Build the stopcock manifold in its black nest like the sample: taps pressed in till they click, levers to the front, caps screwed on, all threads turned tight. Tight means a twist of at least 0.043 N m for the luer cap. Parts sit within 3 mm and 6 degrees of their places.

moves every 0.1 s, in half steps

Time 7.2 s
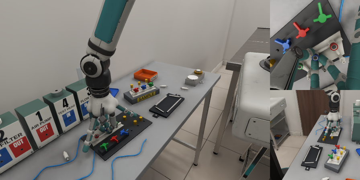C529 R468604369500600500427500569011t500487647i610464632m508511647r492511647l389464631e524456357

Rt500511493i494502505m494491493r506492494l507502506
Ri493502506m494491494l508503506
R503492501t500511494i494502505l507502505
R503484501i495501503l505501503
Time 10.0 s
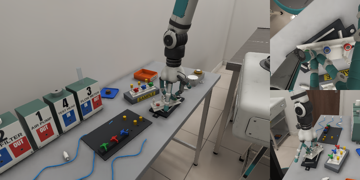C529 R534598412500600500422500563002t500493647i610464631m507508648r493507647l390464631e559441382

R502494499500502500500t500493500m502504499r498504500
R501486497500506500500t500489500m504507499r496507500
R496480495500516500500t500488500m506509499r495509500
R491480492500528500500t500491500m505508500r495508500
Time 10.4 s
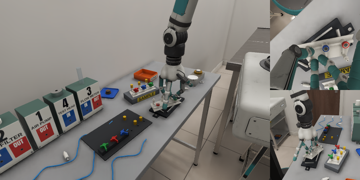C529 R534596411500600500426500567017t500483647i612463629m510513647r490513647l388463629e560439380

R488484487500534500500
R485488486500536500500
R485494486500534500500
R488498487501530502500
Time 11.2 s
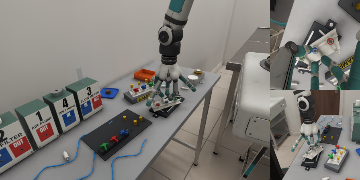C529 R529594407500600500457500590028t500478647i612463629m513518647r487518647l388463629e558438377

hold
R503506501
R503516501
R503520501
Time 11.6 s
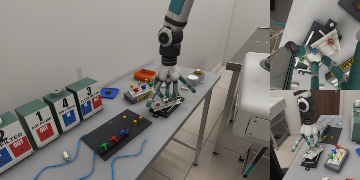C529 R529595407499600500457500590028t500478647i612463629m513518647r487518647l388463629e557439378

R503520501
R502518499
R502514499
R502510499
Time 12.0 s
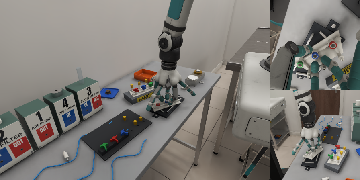C529 R529600407500600500457500590028t500478647i612463629m513518647r487518647l388463629e555442381

R502506499
R502502499
hold
hold
Rt500503500m498497500r503497500
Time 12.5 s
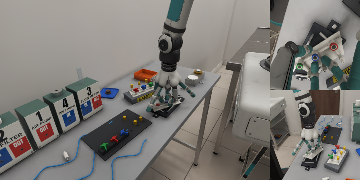C529 R529601407499600500457500590028t500478647i612463629m513518647r487518647l388463629e554443381

Rt500505500m497496500r504496500
Rt500505500m497495500r503496500
Rt500505500m496495500r503495500
Rt500505500m496495500r503495500
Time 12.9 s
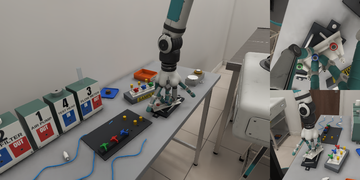C529 R529601407499600500457500590015t500484647i612463629m509512647r490513647l388463629e554443381

Rt500505500m496495499r504495499
Rt500505500r504495499
Rt500504498m497496498r502497498
Rt500510494i497501503m494492495r505493495l504501504
Rt500515490i495502505m491487491r508488491l506502505
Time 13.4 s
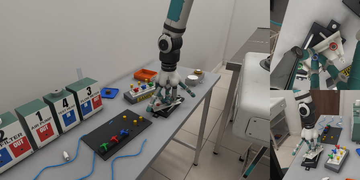C529 R529601407499600500457500590010t500487647i612463630m508511648r492511647l388463630e554443381

R502496499t500516489i494502505m491487490r509487491l506502505
R502490499i494502505m491487490r509488491l506502505
R505482503500492500500i494502505l506502505
R511476507500478500500t500515491i494502505l506502505
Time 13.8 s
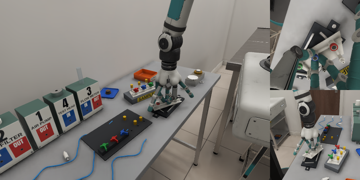C529 R529599407499600500455500589009t500487646i605466636m507510647r492510647l396466636e555441380

R519480513500462500500i494502504l506502504
R528490521500450500500i494502504l505502503
R528500521500452500500i495502503
R517510514500464500500i494502503l505502503
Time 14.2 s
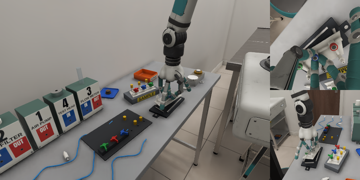C529 R534597411499600499429500570009t500487646i598468641m508510647r492510647l402468641e559440381

R508510504502478499500
Ri495502503l505502503
Ri495502502
R502498499
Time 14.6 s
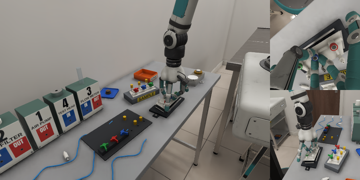C529 R534598411500600500422500563009t500487646i591471644m508510647r492510647l407470644e559441382

hold
R502500499500498500500
R502504499500496500500
R500508500
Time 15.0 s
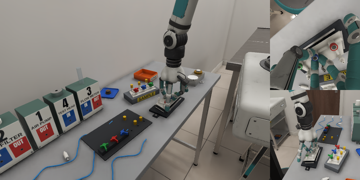C529 R534599412500600500421500562009t500487646i589471645m508510647r492510647l408470644e558441383

R500508500500498500500
R502508499
R502508499
R502508499
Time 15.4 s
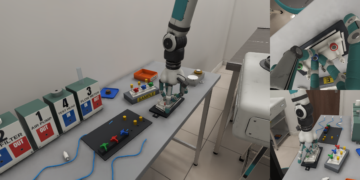C529 R534601412500600500421500561009t500487646i589471645m508510647r492510647l408470644e557443384

R502508499
R502508499
R502508499
hold
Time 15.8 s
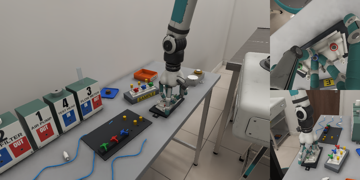C529 R534603412500600500421500561009t500487646i589471645m508510647r492509646l408470644e556444385

R504502499
R502498499
hold
hold
Rm490488491r510490492l501500500
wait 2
Rt500508496m495494496r505495496
Rt500499500m500499500r500499500
Rm500501500r499500500
Rm501500500r499500500
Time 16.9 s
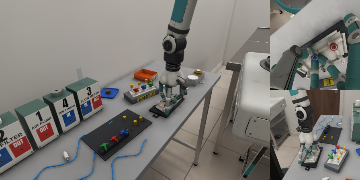C529 R534603412500600500421500561012t500485647i589471645m508511647r491511647l409471644e556444385

Rt500500499m501501499r499501499
R504498499t500499499i502499499r499501499l498500499
Rt500495500i504499498m504505500r497505500l496499498
Rt500492500i514495493m505507500r496507500l489496493
Rt500494500i516495491m504505500l485495490
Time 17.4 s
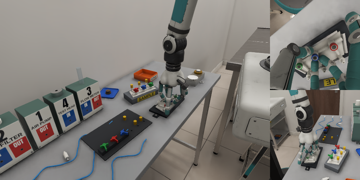C529 R534603412500600500421500561022t500480646i595469642m511515647r489515646l404469642e556444385

Rt500498500i513496491m502503500r498503500l486495490
Ri508497494l490497493
Ri507497493l494498495
R502496499i506498495l496499497
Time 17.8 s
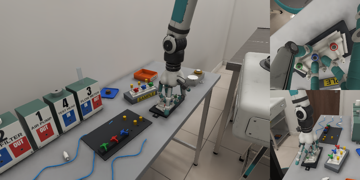C529 R534603412500600500421500561028t500478646i609465633m513518647r487518646l390464631e556444385

R502492499l498499498
R502484499
R502474499l499500499
R502464499
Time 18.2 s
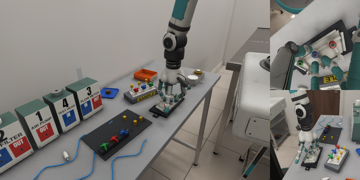C529 R534599412500600500421500561028t500478646i613463629m513518647r487518646l389464631e558442383

R502456499
R493454492498488501500
R476458476498468501500
R457466457500440500500
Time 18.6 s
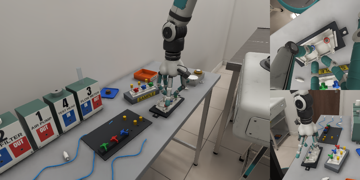C529 R532590409500600500414500552028t500478646i613463629m513518647r487518646l389464631e562436375

R441474441500414500500
R430482432500400500500
R423488428500396500500
R422492426498396501500
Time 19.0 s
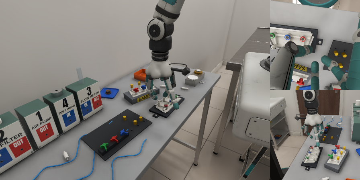C529 R517586395501600500401501483028t500478646i613463629m513518647r487518646l389464631e557435366

R424496426498396501500
R424498426498396501500
R424500426498396501500
R424504427499396503500
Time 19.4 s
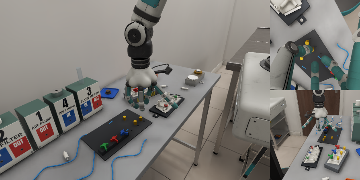C529 R499586379501600500443501418028t500478646i613463629m513518647r487518646l389464631e549437359

R424506427499396503500
R428508431498396501500
R436512436498396501500
R446516448498400501500
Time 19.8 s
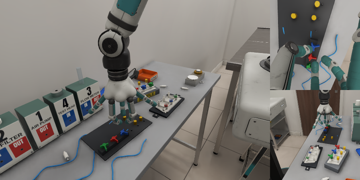C529 R483588363501600500519500402028t500478646i613463629m513518647r487518646l389464631e540441352

R458518461498408501500
R473518475499426503500
R488516487499448503500
R498512494498470501500
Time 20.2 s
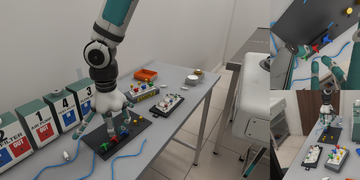C529 R476592357501600500569500428028t500478646i613463629m513518647r487518646l389464631e534446350

hold
R503498501501498502500
hold
hold
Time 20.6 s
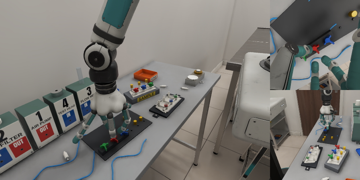C529 R476593357500600500573500431028t500478646i613463629m513518647r487518646l389464631e533446349

R503508501
R501520502
R501526502500502500500
R503526501
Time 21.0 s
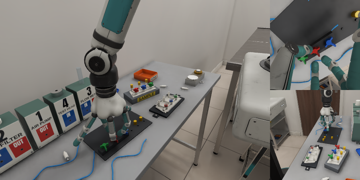C529 R476597357501600500572500431028t500478646i613463629m513518647r487518646l389464631e531449350

R504522501
R503518501
R502512499
R502508499
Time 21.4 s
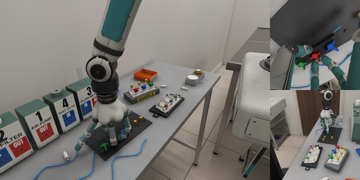C529 R476601357501600500572500431028t500478646i613463629m513518647r487518646l389464631e528451350

hold
hold
hold
Rt500505501m497497500r502497500
hold
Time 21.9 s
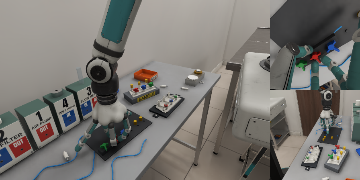C529 R476602357500600500572500431024t500481647i613463629m512517647r488516646l389464631e528452350

R503498501t500507500m497497500r502497500
Rm498496500r502497500
Rm498496500r502497500
Rm498496500r502497500
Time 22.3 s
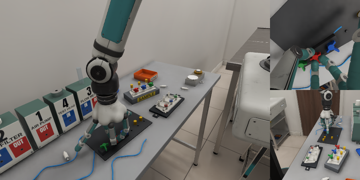C529 R476602357500600500572500431015t500486647i613463629m510513647r490513647l389464631e528452350

Rm497497500r503497500
Rm497497500r503497500
Rm497497500r503497500
Rt500500499m496497499
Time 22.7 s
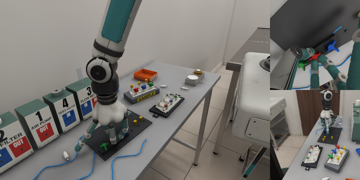C529 R476602357500600500572500431012t500485647i613463629m509511648r491511648l389464631e528452350

Rt500501499m495497499r503497500
Rm495497498r504497499l498499498
R503498501t500502499r505497499
R503492501t500503499
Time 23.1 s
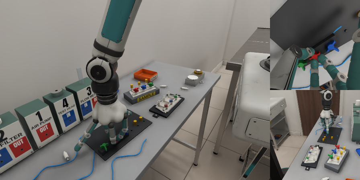C529 R476602357501600500572500431011t500485647i613463629m508510648r491510649l387464629e528451350

R503482501
R503472501
R503464501500504500500
R505466503500522500500
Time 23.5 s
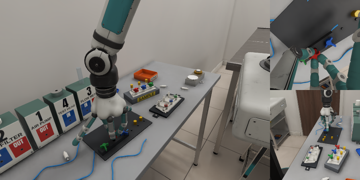C529 R476595357500600500570500428011t500485647i613463629m508510648r491510649l387463629e531448350

R511472507500548500500
R517474514500576500500
R525474519500598500500
R531476526500608500500
